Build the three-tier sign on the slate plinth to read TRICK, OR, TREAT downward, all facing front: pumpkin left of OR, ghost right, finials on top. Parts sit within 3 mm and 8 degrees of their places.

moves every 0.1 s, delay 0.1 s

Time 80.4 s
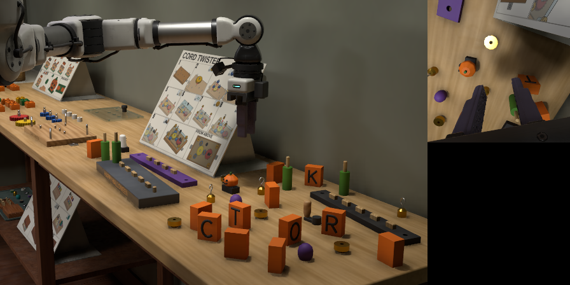C514 R518581597500600499543501591035e426526600

R546507484501479499500
R538509487501484500500
R525510492500490500500
R512511496500495499500
R503509500
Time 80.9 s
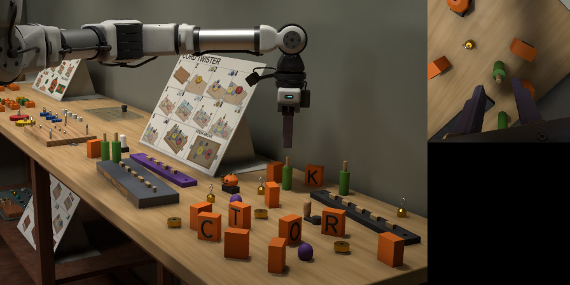C514 R538586590500600498513502599035e448528591

hold
hold
R500500500
hold
R500505500
R500513500
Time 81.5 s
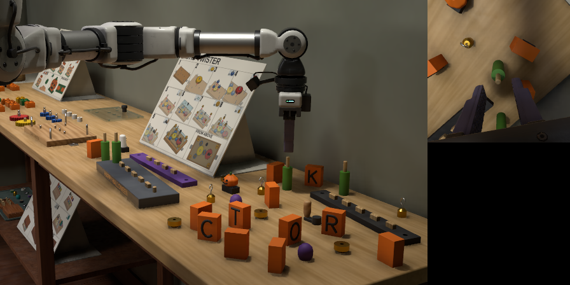C514 R539587590501600499512501599035e448529591

R500524499
R500535499
R500536500
R500526500
R500514499
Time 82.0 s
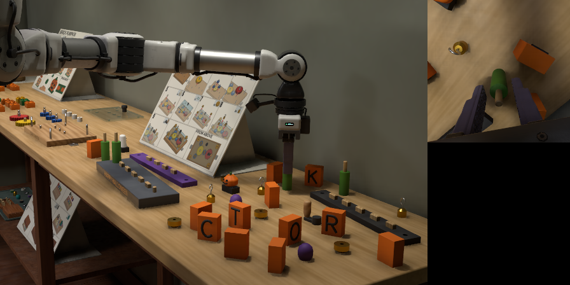C514 R539601589501600499512501599035e449536590

hold
R500501500
R500500501500499500466
hold
hold
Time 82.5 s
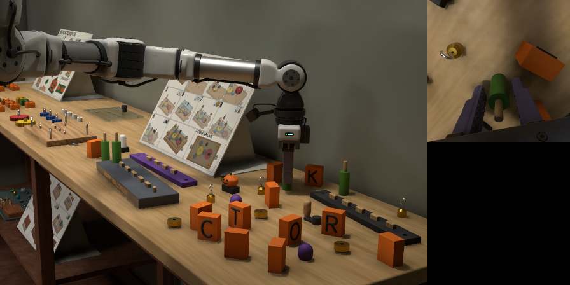C514 R539605589501600499512501599035e449538590

hold
hold
hold
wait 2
R500491500
R500482499
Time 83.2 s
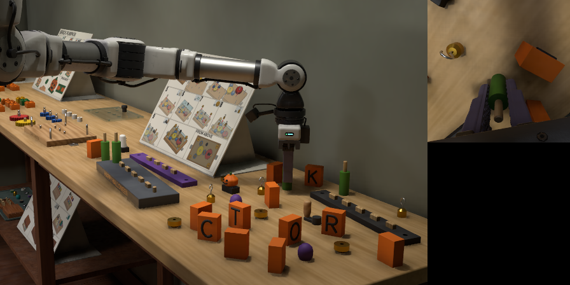C514 R539605589501600499512501599021e449538590

R499472499500501500500
R497467499500502500500
R491470498500504500500
R482478494500507500500
R469486490500510500500
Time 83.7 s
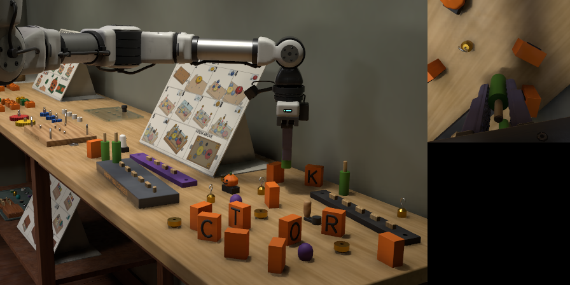C514 R537591589501600499515501599021e446530592

R457492486500512501500e463501517
R449496483499515501500e455503518
R445500481499518501500e452502515
R442502480499519501500
R442501480499520501500
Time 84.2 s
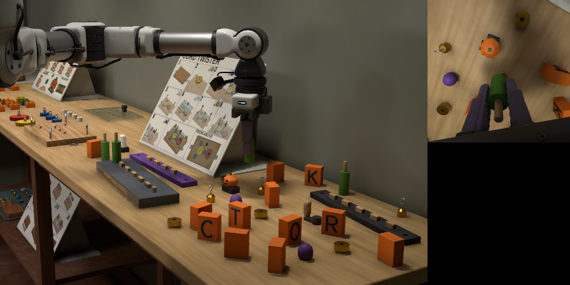C514 R513587581501600500540500592021e425530601

R441504480500520501500
R443502480500519501500
R443503480499517501500
R445504481499516501500e454505497
R454506484499513501500
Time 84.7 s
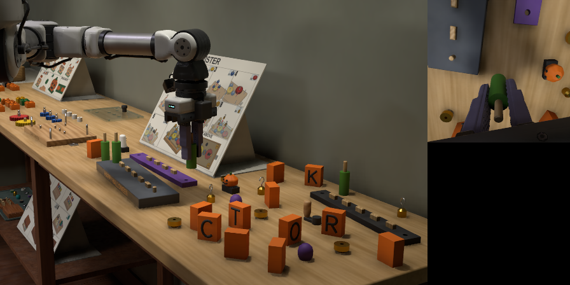C514 R482587570501600500569499572021e398529604

R466509488499509501500
R480511493500505501500
R492510497
R498506499500501500500
hold
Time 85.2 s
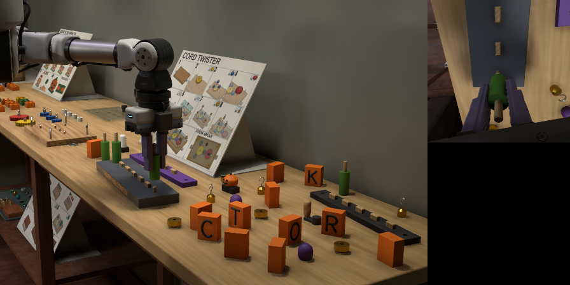C514 R466592565500600500579500561021e384532602

hold
hold
R500505501
R500511501499500500500
R500512500
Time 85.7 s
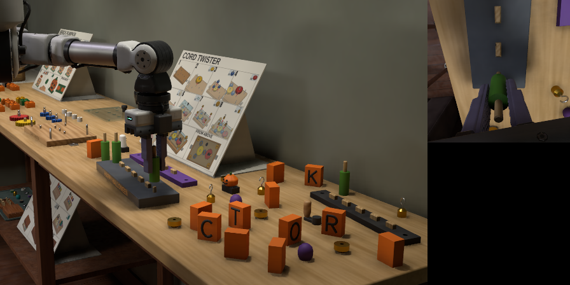C514 R466593565501600500579500561021e384533602

R500510500
R500509500
R500508500
R500505500
hold
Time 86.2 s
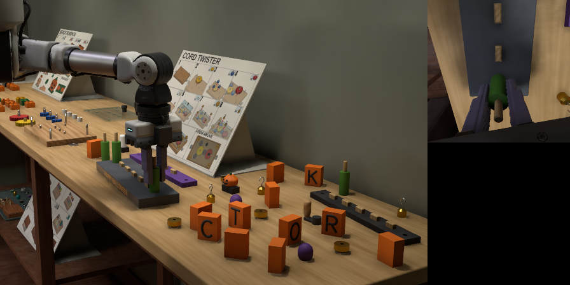C514 R466599565501600499579500561021e383535601

hold
R500502500500500500514
hold
hold
hold
hold
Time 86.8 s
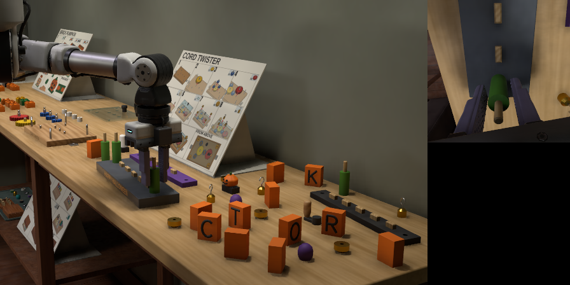C514 R466599565501600499579500561035e383535601

hold
R500495500
R501487500
R500476500e500491501
R500465500e501487501
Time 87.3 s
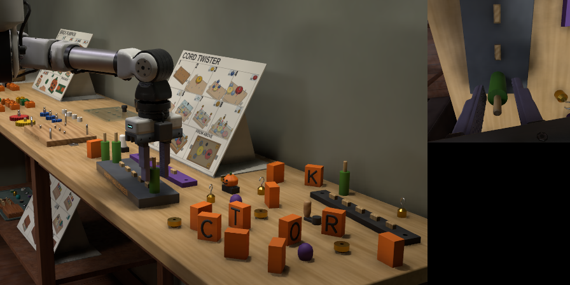C514 R466595565501600499579500561035e383534602

R502463499
R504470497500499500500
R510479491
R520486484500499500500
R530494476500498500500
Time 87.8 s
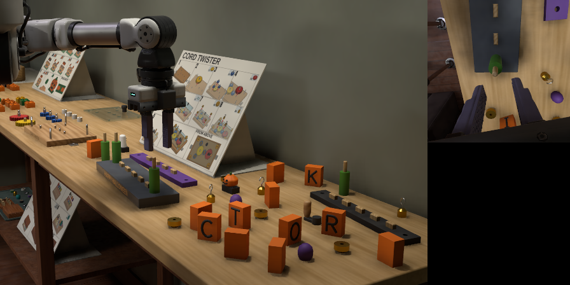C514 R469580562501600499579500561035e387527603

R537500470500497500500
R543505465500497500500
R546507462500497500500
R546508462500497500500
R545509463500497500500
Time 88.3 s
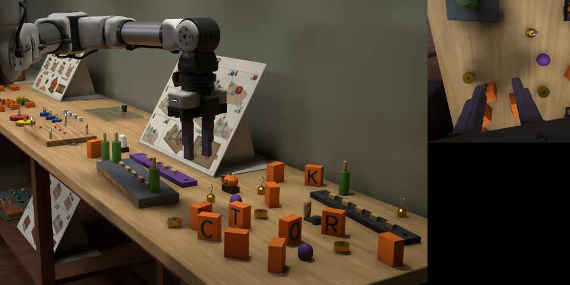C514 R491581544500600499575501566035e418524602

R541510467500498499500
R533512473500498499500e540510484
R521513483e525510490
R510513492
R503510498
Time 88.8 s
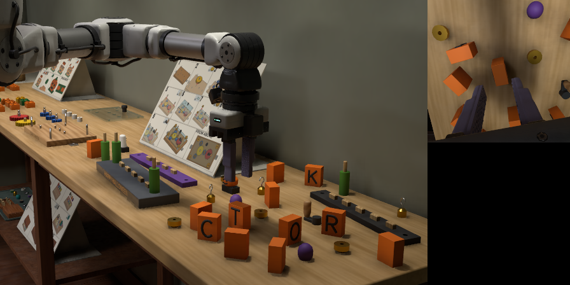C514 R508587530500600499573501568035e443527594

hold
hold
hold
R500507500
R500517500
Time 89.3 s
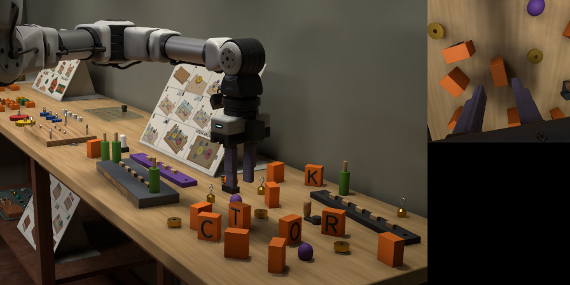C514 R508589530500600499573500568035e444528593

R500528500
R500534500
R500529500
R500518501
R500508500
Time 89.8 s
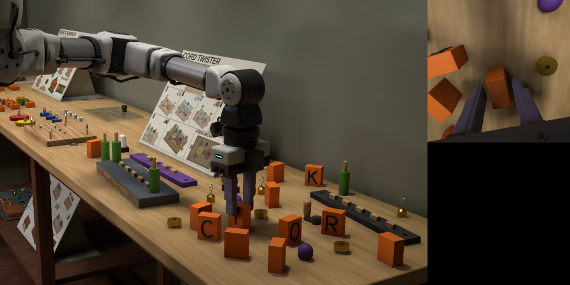C514 R509603530500600499573501568035e444535593

R500502500
hold
R500500500500500500465
hold
hold
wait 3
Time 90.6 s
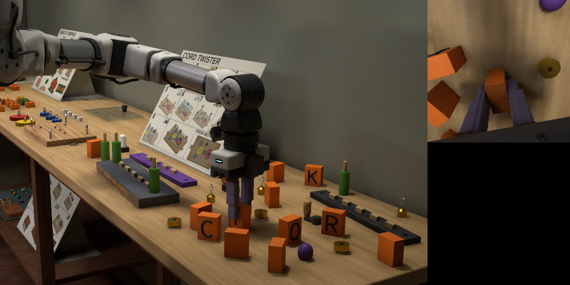C514 R509605530500600499573501568021e444536593

hold
hold
R500491500
R500482500
R499471501
R498465503499501500500e494486504
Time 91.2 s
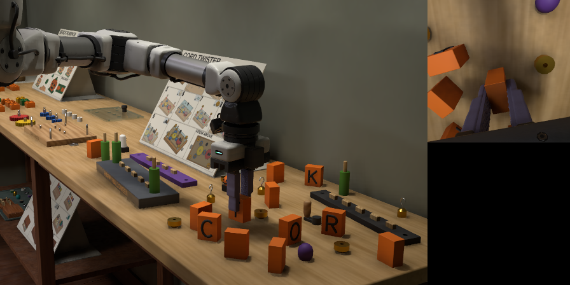C514 R508599530500600499573500568021e444534593

R491468512e486488507
R482475522500502500500
R473483534500504500500
R467489543500504500500
R463495547500504501500
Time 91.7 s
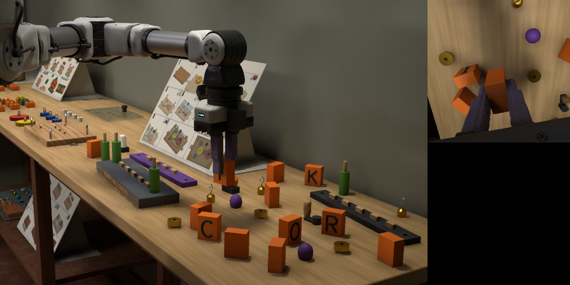C514 R499585542501600499576500565021e432527598

R462497548500505501500e440501511
R462497549500506501500
R462497549501506500500
R462497548501505500500
R462497548500505501500
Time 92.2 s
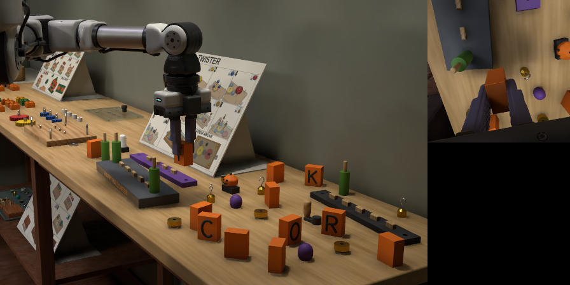C514 R479583568501600499582499557021e398526604

R462497548500505501500e448503491
R463497548500505500500
R463497548500505500500
R462497548501505501500
R463498547501505501500
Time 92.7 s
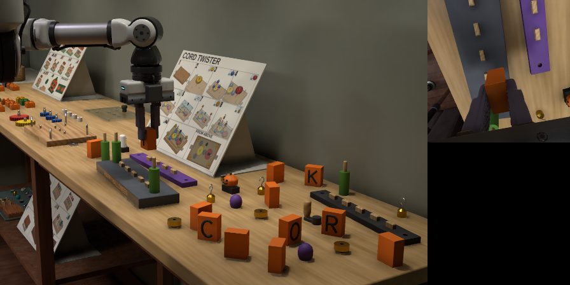C514 R459582595501600499587500549021e370527598

R465499545500504500500
R471502538500503500500
R478506529501502500500
R487509517
R495510507500501500500
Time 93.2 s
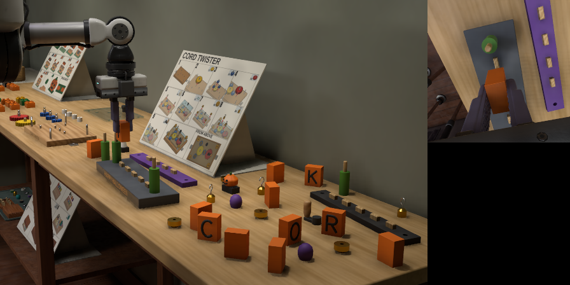C514 R443583615501600500590499543021e356526592

Re500507500
R500502500
hold
hold
R500511500
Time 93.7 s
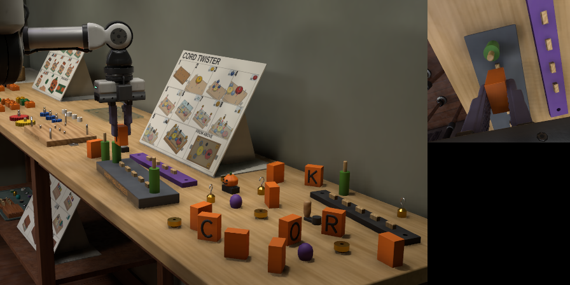C514 R443585616501600499590499543021e356529591

R500523500
R500527500501500500500
R500525500
R500519500
R500513500
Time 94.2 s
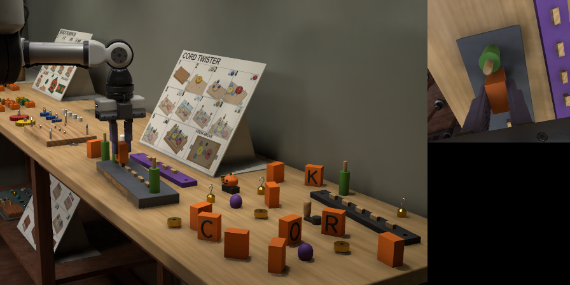C514 R443597616501600500590499543021e356533591

R500507500
hold
hold
R500502500499500500514
hold
R500502500500500500500
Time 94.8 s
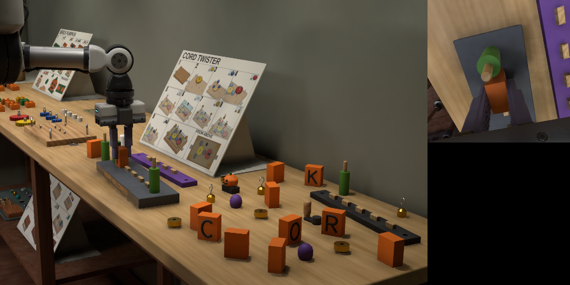C514 R443599616501600500590499543021e356535591

hold
hold
hold
hold
hold
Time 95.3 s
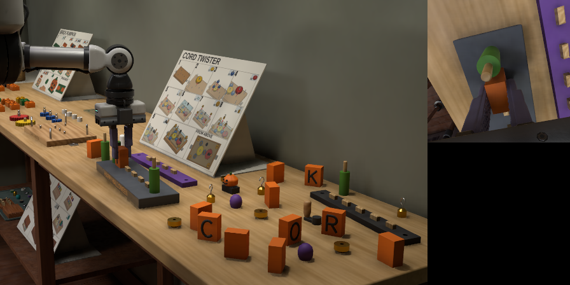C514 R443599616501600500590499543025e356535591

R500500500
hold
R500495500
R500487500
R502478498
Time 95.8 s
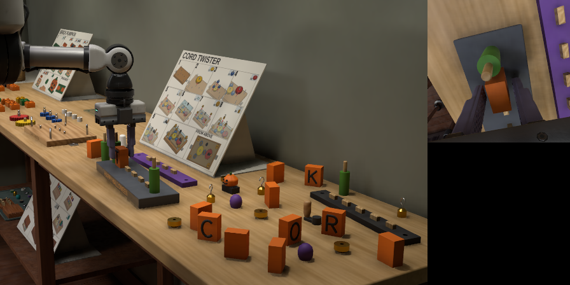C514 R443598616501600500590499543035e356535591

R505471496
R515472487
R529479475
R540488467e532496516
R545494462e538501517
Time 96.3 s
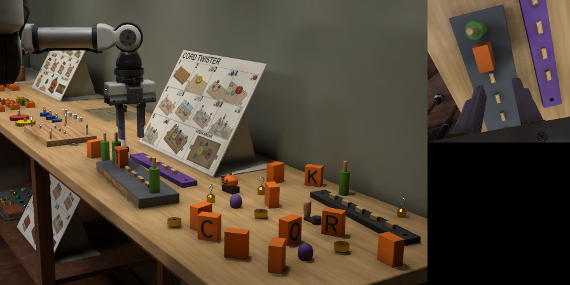C514 R451585608501600500590499543035e360528594

R547498460
R547500459
R547501459500496500500
R548500460500490500500
R548500460500485500500
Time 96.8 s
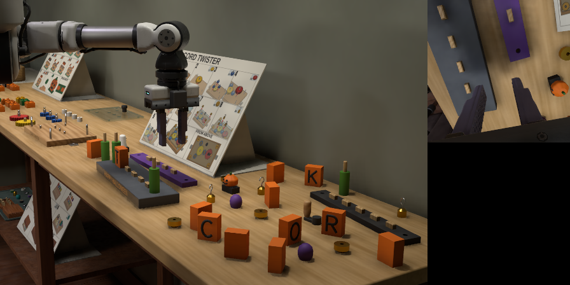C514 R477584586500600500588500547035e385527602

R547500460500482499500
R546500460499480499500
R547500460499479499500
R547500460500480500500e560503489
R547500460500481500500
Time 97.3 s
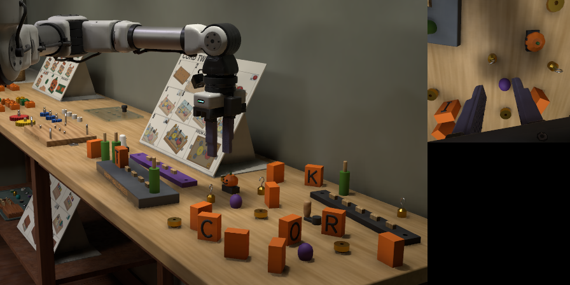C514 R502584564500600499566501575035e417526602

R547499460500485499500
R547499460500491499500
R547500459500495499500
R548500459
R548500460
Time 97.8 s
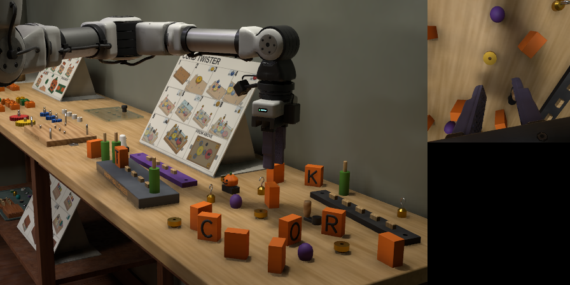C514 R528584542500600499550501587035e448526591

R547501461
R541503466
R534506472
R523509482
R511511492
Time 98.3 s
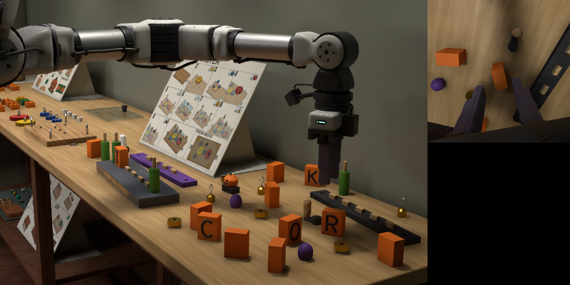C514 R550586523500600499550501587035e471527571

R503509499
R501504501
hold
R500500500
R500500500
R500504500
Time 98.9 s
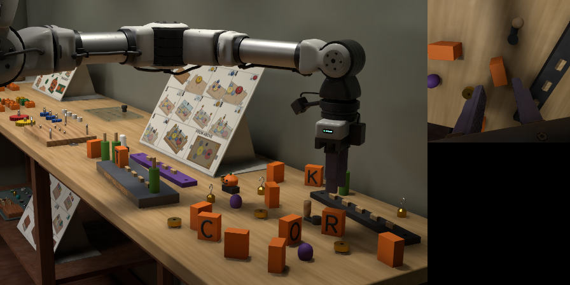C514 R551589522500600499550501586035e474528568

R500511500500501500500
R500522500
R500532501500501500500
R500533500500501500500
R500524500
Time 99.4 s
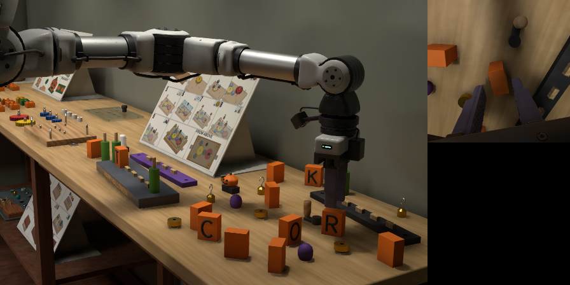C514 R551598522500600499551501586035e474533568

R500513500
R500505500
hold
R500500500
R500499500500500500465
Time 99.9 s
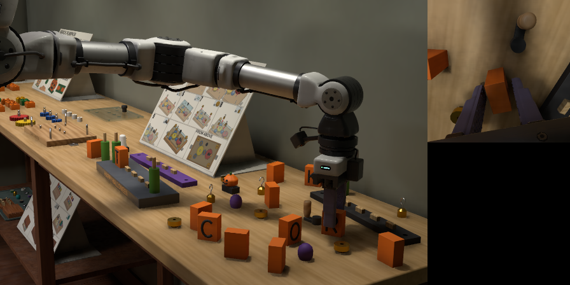C514 R551605522500600499552501586035e474536567

hold
R500500500
hold
hold
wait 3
R500492500
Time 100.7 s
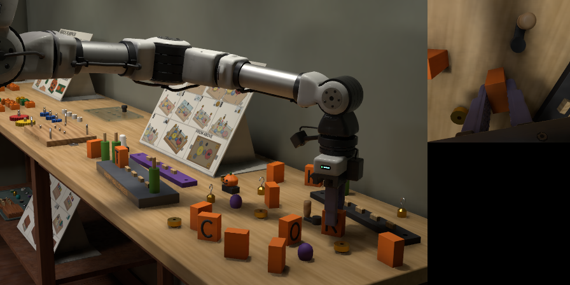C514 R551605522500600499552501586021e474536567

R500482500
R500471501500501500500e498490503
R497464502
R488467509500502500500
R477474518500504500500
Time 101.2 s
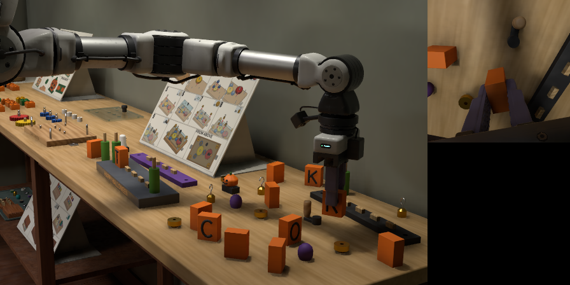C514 R551593522500600499552501585021e473531568

R465483528500505501500
R457490535500506501500
R453495537500507501500
R452498538500507501500
R452498538500507501500
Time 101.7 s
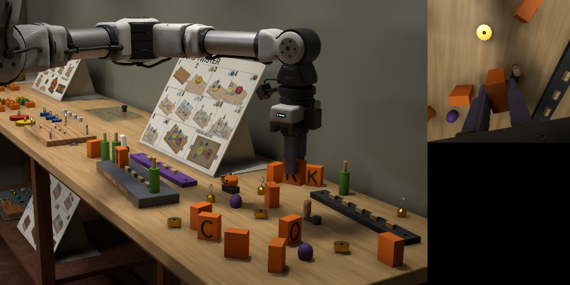C514 R532584537501600499561500579021e455526586

R452498538500508501500
R452498538500509501500e445504524
R452498538499508501500e444503521
R453498538499508501500e441500516
R452498538500509501500e442500511
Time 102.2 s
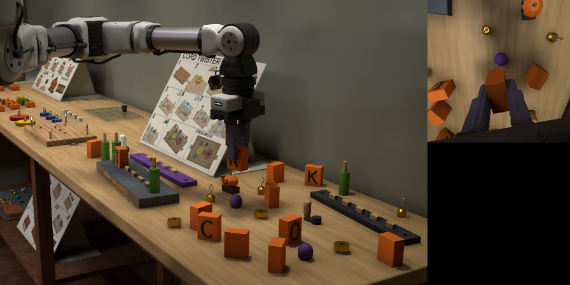C514 R506583558501600499572500570021e426527600

R452498538500509501500
R453498538500508500500
R453498538500508500500
R453498537500508501500
R453498537500507501500
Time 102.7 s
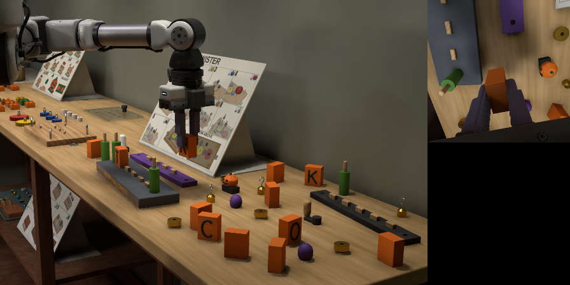C514 R480582579501600499582499557021e393527603

R453498538500507501500
R453498537500506500500e451504485
R456499535501506500500
R463503529501505500500
R472507522500503501500
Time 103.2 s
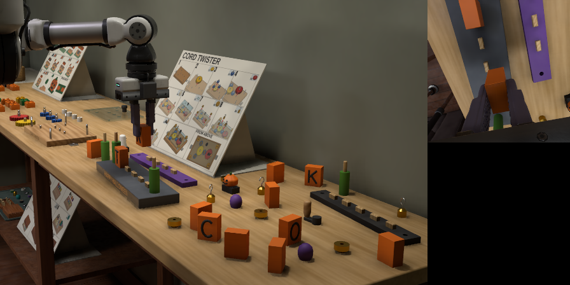C514 R455581599501600500589499546021e365527596

R484510513
R494510506500501500500
hold
hold
R500500499
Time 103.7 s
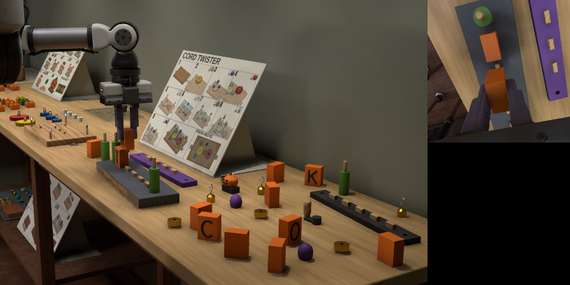C514 R447585605501600499590499543021e358529593

hold
R500502500
R499511500
R499522500
R500526500
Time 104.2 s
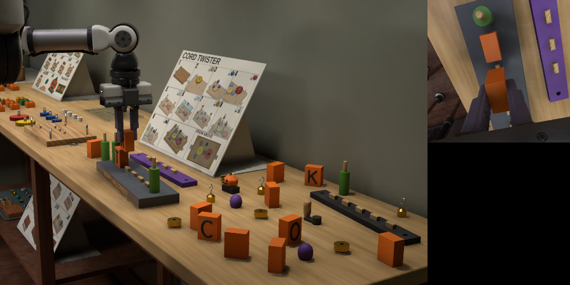C514 R447587605501600500590499543021e358530592

R501525500
R500519500
R500513500
R500507500
R500502500
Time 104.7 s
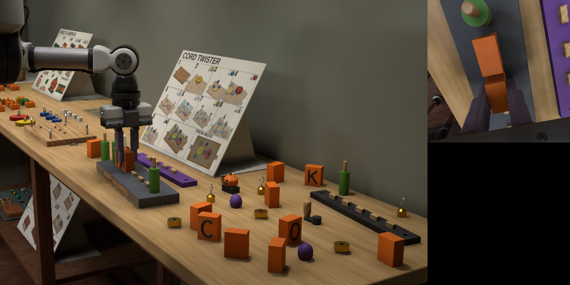C514 R447598605501600499590499543021e358536592

hold
hold
R500502500500500500514
hold
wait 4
R500495500
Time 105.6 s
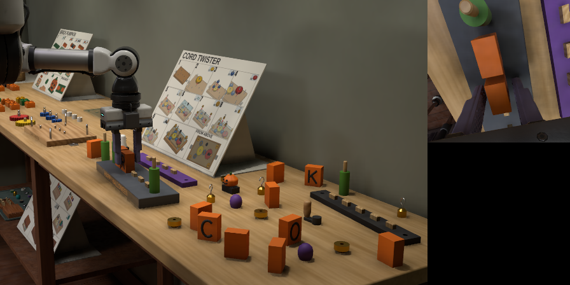C514 R448599605501600500590499543035e358536592

R500487500
R501478498500499500500e501492501
R503471494500498500500e503489502
R509471483500496500500e506489504
R517477469500494500500e515489508
